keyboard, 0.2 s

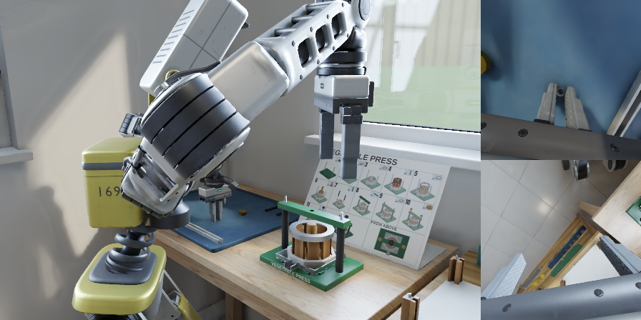R 138 131 568, 0 100 0, -3 0 100, 110. L -95 519 1351, 1 100 0, -77 0 -64, 14. Base. Camera 535, 0 22 98, 100 2 0

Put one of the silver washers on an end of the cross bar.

L> d3 r9 s1 x14
